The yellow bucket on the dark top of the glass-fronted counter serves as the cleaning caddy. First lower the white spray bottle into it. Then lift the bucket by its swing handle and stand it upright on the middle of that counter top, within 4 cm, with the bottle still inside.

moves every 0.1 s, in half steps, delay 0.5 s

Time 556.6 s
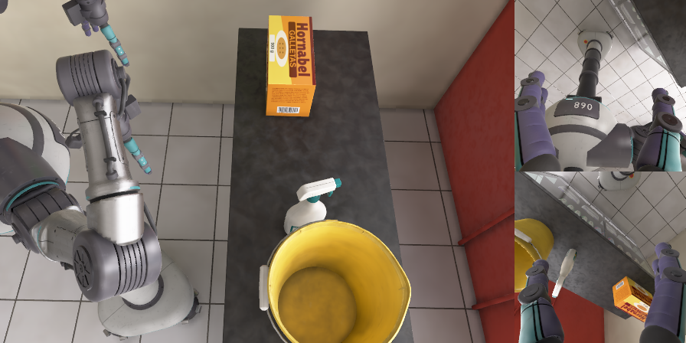C564 R450641329500600500431500572083t500450596i508549597m492549597e459622279 L438629373500600500569500428083t500550596i508451597m492451597e389610381

hold
R506504501501502498500
R515510501502502496500
R532520502504506491500t500502500i500499500m500499500
R553532505509510486500t500507503i500494502m500494502
R572544508510512483500t500501500i500499500m500499500
R582552508512516479500t500503500i500496500m500496500
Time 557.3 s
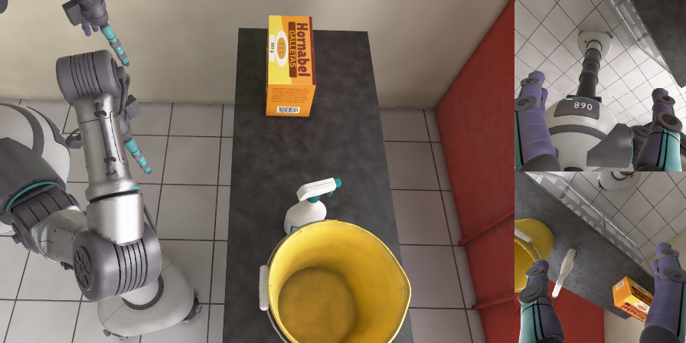C564 R450641329501600500431500572083t500450596i508549597m492549597e459622279 L438629373500600500569500428083t500550596i508451597m492451597e389610381

R589556509513516477500
R589556509511516477500t500503499i500497499m500497499
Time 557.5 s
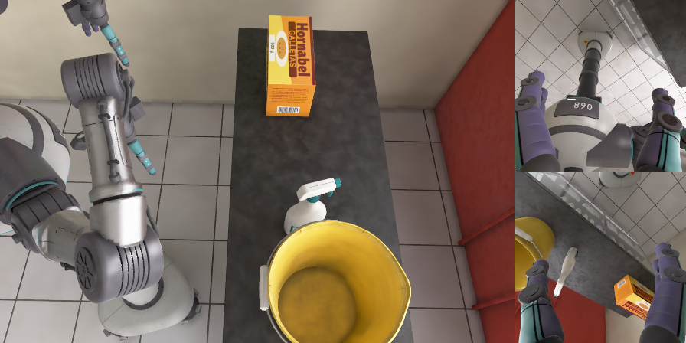C564 R453643329502600501432501573083t500450596i508549597m492549597e459623279 L438629373500600500569500428083t500550596i508451597m492451597e389610381

R589556509511516477500t500503499i500497499m500497499
R589556509513516477500t500503499i500496499m500496499
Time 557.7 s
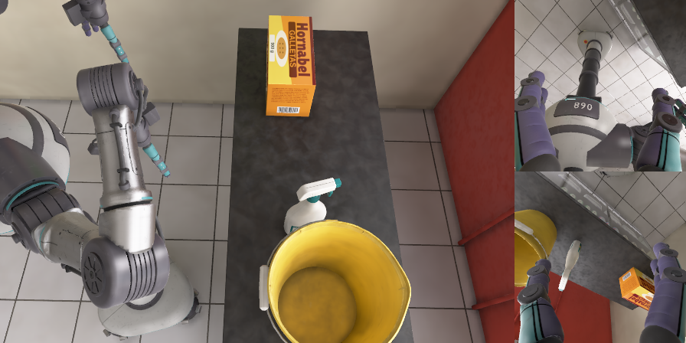C564 R459647330508600505435502576082t500453597i508547598m492547598e461626278 L438629373500600500569500428083t500550596i508451597m492451597e389610381

R589556509513518477500t500503500i500496500m500496500
R589556509513518477500t500503500i500495500m500495500
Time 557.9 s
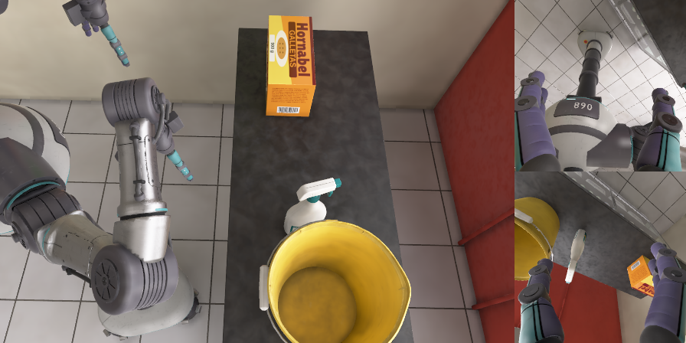C564 R469653331516598509440503580080t500454597i508545598m492545598e463630276 L438629373500600500569500428083t500550596i508451597m492451597e389610381

R591556510513516477500t500503500i500494500m500494500
R591556510513516477500t500504500
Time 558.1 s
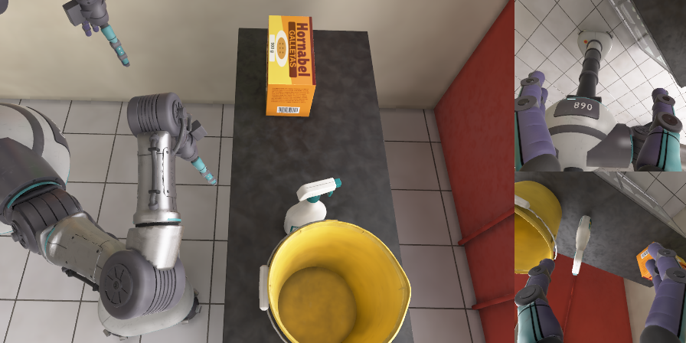C564 R479659332525596511445504584076t500456597i508543597m492543597e464635275 L438629373500600500569500428083t500550596i508451597m492451597e389610381

R586556510511516477500t500504500i500495500m500495500
R583558511510516478500i500496500m500496500
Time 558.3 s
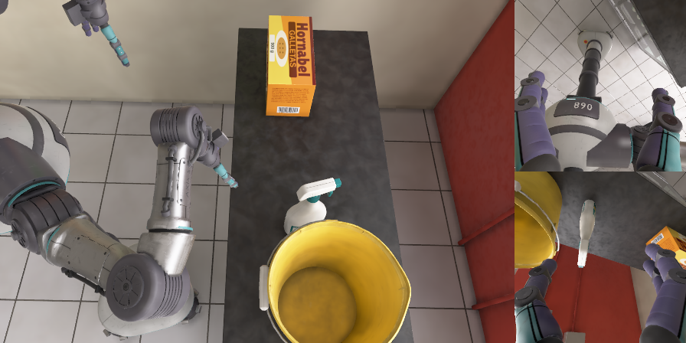C564 R489665333533593514451504587072t500458596i508541597m492541597e465639274 L438629373500600500569500428083t500550596i508451597m492451597e389610381

R574556511510512483500t500503500i500496500m500496500
R560550509508508488500t500503500e517516528
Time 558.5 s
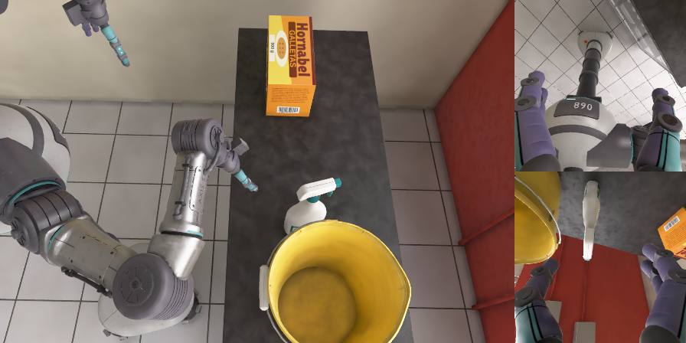C564 R499671335542589516457503590068t500459596i508538597m492538597e467641274 L438629373500600500569500428083t500550596i508451597m492451597e389610381

R541540506503506493500t500504500e513512524
R522528504502502496500t500504500
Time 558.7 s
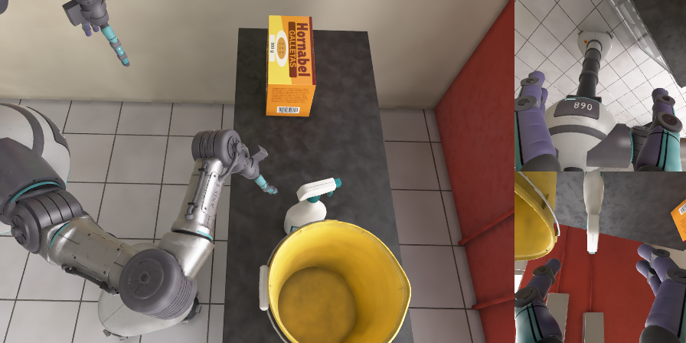C564 R509678336550585518463503593062t500462596i508535597m492535597e468643276 L438629373500600500569500428083t500550596i508451597m492451597e389610381

R510516503i500497500m500497500
Rt500508500i500492500m500492500
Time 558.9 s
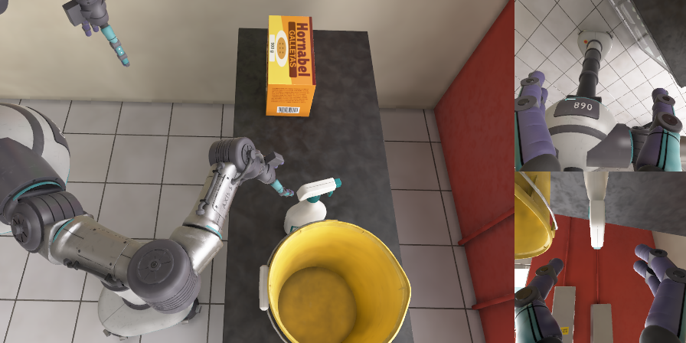C564 R518684337557580518468502595058t500463596i508533597m492533597e470644279 L438629373500600500569500428083t500550596i508451597m492451597e389610381

Rt500501500i500500501m500500501
Ri500502500m500502500
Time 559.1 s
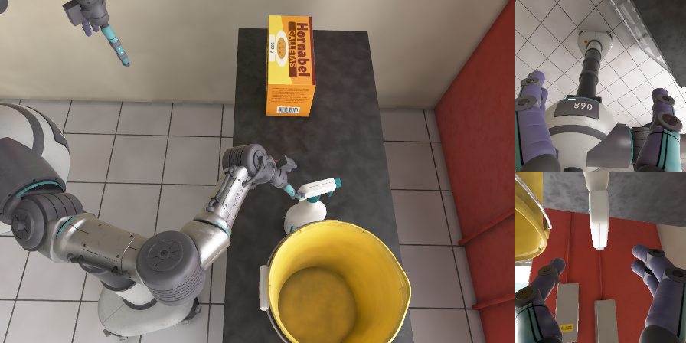C564 R524689338561578518471500596055t500465596i508531597m492531597e471645282 L438629373500600500569500428083t500550596i508451597m492451597e389610381

hold
hold
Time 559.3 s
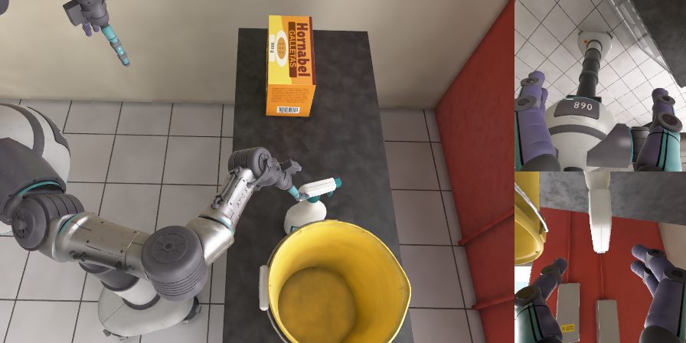C564 R526692339561577518471500596052t500467596i508531597m492531597e472646284 L438629373500600500569500428083t500550596i508451597m492451597e389611381

R504506502500502500500t500501500i500500499m500500499
R509516504i500498500m500498500
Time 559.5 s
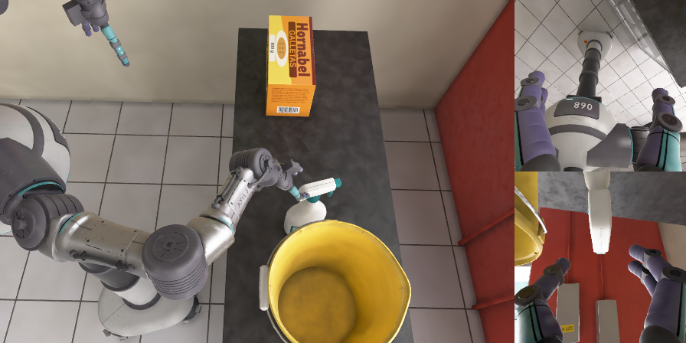C564 R526692339561577518471500596045t500471596i508527597m492527597e472646284 L438629373500600500569500428083t500550596i508451597m492451597e389611381

R517530506500504500500t500503500
R523540507500506500500t500509499i500493500m500493500
